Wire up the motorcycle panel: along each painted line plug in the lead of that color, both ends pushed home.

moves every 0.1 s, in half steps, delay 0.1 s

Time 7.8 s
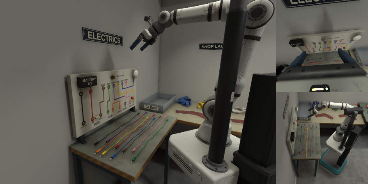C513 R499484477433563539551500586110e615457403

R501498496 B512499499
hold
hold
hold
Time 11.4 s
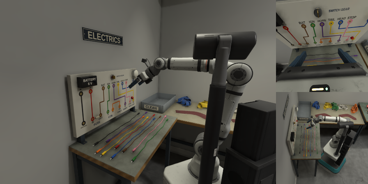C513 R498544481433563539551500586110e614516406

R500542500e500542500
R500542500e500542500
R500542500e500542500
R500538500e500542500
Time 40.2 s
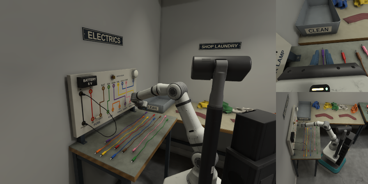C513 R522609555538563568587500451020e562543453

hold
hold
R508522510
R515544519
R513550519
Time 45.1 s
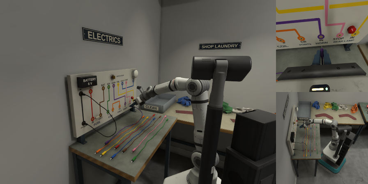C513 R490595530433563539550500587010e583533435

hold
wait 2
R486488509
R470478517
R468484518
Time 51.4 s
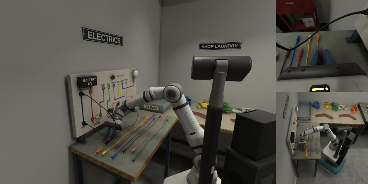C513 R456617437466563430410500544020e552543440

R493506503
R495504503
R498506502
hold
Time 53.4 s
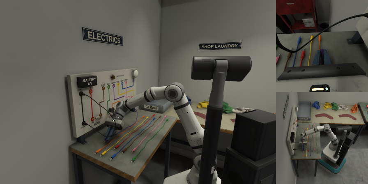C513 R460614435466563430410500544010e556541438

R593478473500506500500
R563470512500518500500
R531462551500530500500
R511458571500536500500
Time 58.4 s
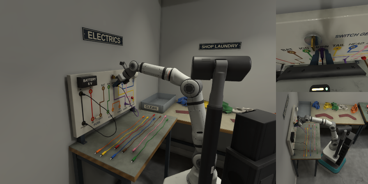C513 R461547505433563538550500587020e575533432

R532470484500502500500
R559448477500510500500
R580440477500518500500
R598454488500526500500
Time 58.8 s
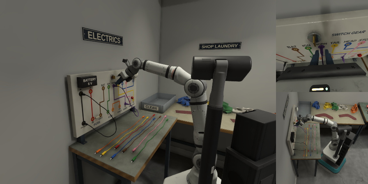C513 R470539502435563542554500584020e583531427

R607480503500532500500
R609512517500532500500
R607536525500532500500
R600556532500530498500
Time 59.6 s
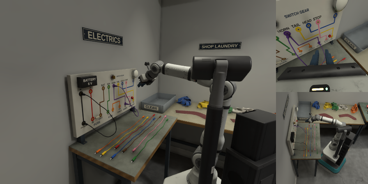C513 R512551509458563566584500554020e606531409

R577584531498528500500
R574588531498528498500
R570590530500530498500
R563594531500530500500
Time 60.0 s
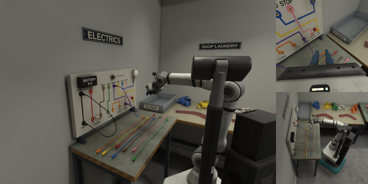C513 R528570515472563572593500536020e608532405

R557596531500530500500
R548600534500532500500
R536604534500534500500
R519606536498536500500
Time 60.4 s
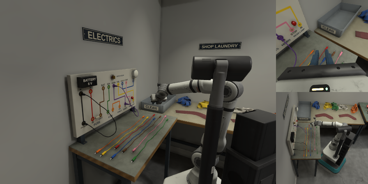C513 R540590522489563577599500514020e603531409

R499602535500534500500
R460584529500524500500
R423560518500514500500
R398534513
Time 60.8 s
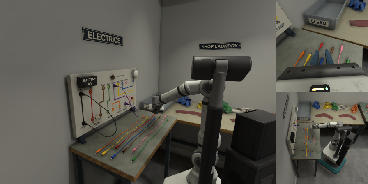C513 R536610529506563577600500493020e588531426

R395518508
R417506506
R446502504
R475498501
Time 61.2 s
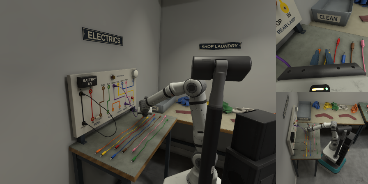C513 R517614531507563577600499491020e576533434

R492498500
hold
hold
hold
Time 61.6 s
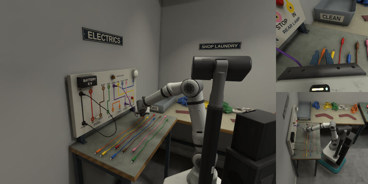C513 R515614531507563577600500492020e576534434

hold
hold
hold
R504510511500508500509
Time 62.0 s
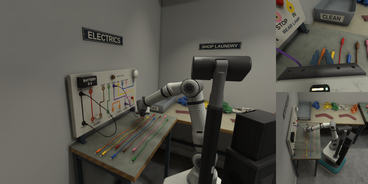C513 R515614531507563577600500492020e576534434

R506520522500514500500
R504528521500510500500
R504524509502506500500
R504518503
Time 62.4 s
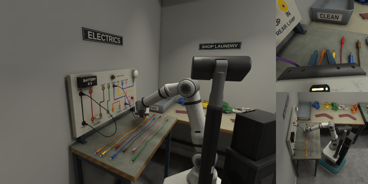C513 R516618534512563577599500485029e572535438

R500512500
hold
hold
hold
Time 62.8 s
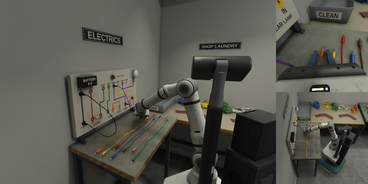C513 R516620534513562577599500484029e571536438

R500502500498500500471
hold
hold
hold
hold
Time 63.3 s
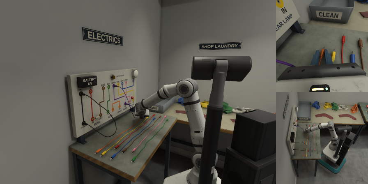C513 R516620534513563577599500484013e571536439

hold
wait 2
R504484499
R517466497
R553460492
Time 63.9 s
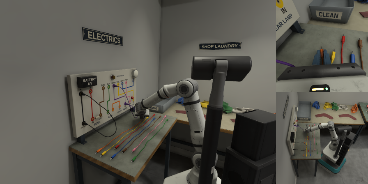C513 R517618534513563577599499484010e573535437

R584468486
R600470481500494500500
R592466475500486500500
R569456469500476500500
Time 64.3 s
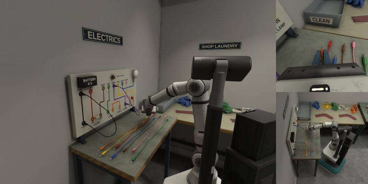C513 R534611531510563577599500488010e589531425

R544450464500468500500
R519444463500464500500
R505438462500462500500
R493434464500462500500
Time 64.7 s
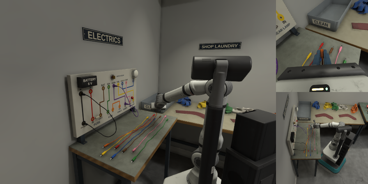C513 R542600523491563577599500511010e604531408

R483430464500462498500
R472428464500462498500
R468426463500462500500
R464426464500462500500
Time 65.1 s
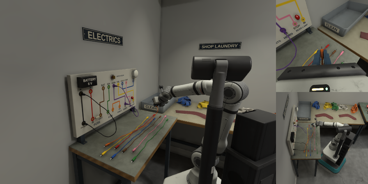C513 R538585516471563572593500538010e610533399

R460428466500462500500
R456430463500460500500
R455432459500460500500
R454442454500462500500
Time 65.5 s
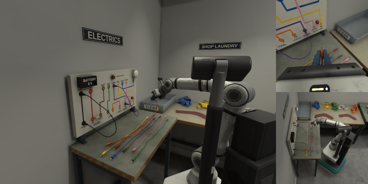C513 R529569508452563561579500562010e612534396

R452456452500462500500
R449488447500462500500
R449520447500464500500
R461536460500472500500
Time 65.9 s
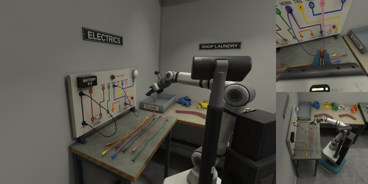C513 R519563497437563546559500581010e613534397

R476536477500482500500
R489524492
hold
hold
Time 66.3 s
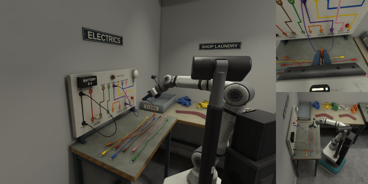C513 R514569493432563539550500587010e613534398

hold
R479514512
R456530526
R434546538
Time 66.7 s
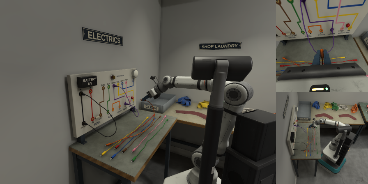C513 R512571495433563539550500587010e612533399

R422550544
R416556547
R415558549
R416556547
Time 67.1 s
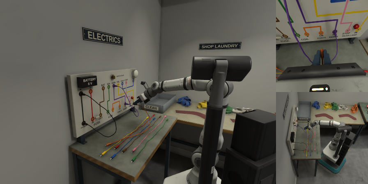C513 R493584505433563539550500587010e597530417

R418554545
R432544536
R452532527500500500500
R470518517
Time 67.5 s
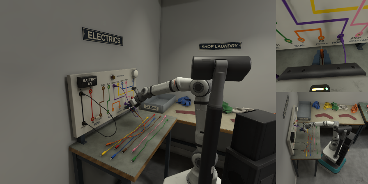C513 R479594513433563539550500587010e584532430

R482510509
R493504503
hold
hold
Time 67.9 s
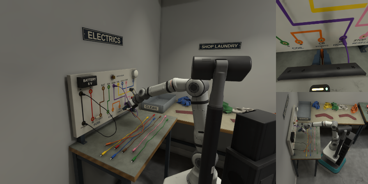C513 R476595515433563539550500587010e582532431

R500498500
hold
R500496500
R500486502
R497476506500500502500
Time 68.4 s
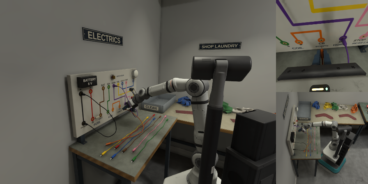C513 R476595515433563539550500587010e582532431

R488480508
R482492511
R480498510
R482500511
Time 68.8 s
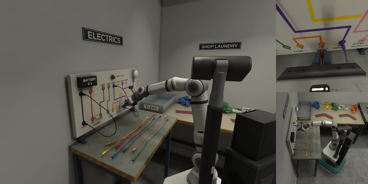C513 R473592517432563539550500587010e580533433

R482498511
R479502512
R479502514502500500500
R479502512
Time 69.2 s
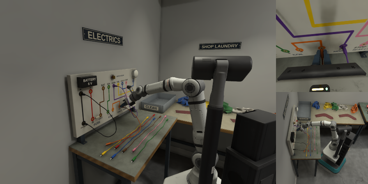C513 R470591518433563538550500587010e577534435

R477504514
hold
hold
R493502505502500502510
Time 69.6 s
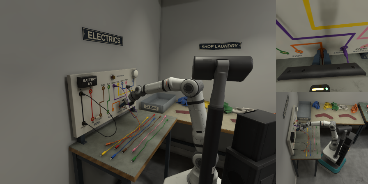C513 R469591519433563538550500587010e576534436

R500502500
R502502500
R504500499
R516488491
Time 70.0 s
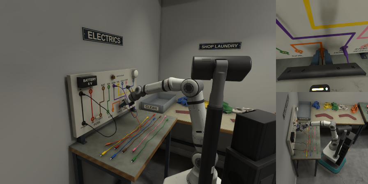C513 R469592519432563539550500587020e577534435

R535478478500498500500
R561472459500492500500
R582474447500488500500
R593478439500484500500
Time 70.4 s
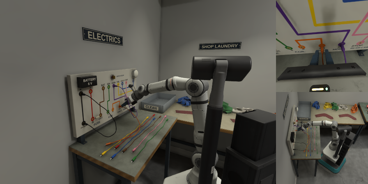C513 R476588514431563537548500588020e583532430

R595486439500482498500
R595494439498480498500
R597498441498478498500
R599500442498474500500
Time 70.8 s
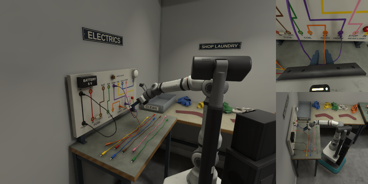C513 R496585501427563528536500593020e598530415

R599502442500472500500
R591508438500468498500
R577514431500464498500
R544520421498462498500
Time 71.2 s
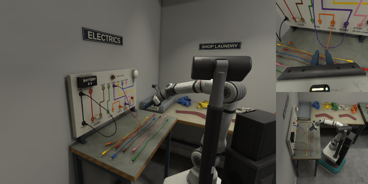C513 R518585487423562511514500599020e606533398

R509524410498460498500
R478528404498462498500
R459528398500466500500
R446526398500470500500
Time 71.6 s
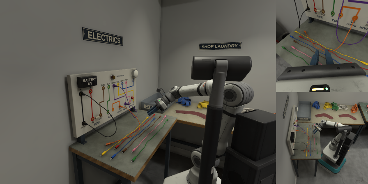C513 R519590468423563490487500599020e610534395

R442526401498474500500
R439526405498478500500
R439524405500478500500
R437526406500480500500
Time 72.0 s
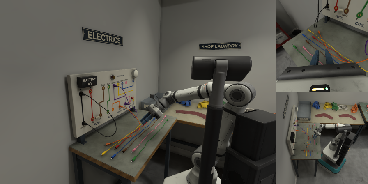C513 R507596447426563476469500595020e616534401

R432526407498482500500
R430528411498482500500
R427530416500482500500
R419534425500482500500
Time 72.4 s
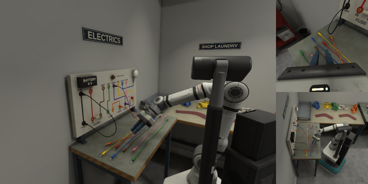C513 R492602428430563466456500590020e611531412

R416538439500484500500
R416542482500488500500
R422540526500492502500
R428532565
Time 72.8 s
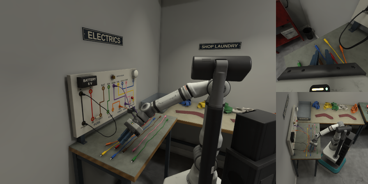C513 R476610420434563459447500585020e591530420

R437520582
R456508571
R473502546
R488500520
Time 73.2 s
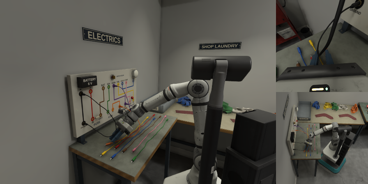C513 R464614434434563458446500584020e577532426

R495500505
hold
hold
R489512492
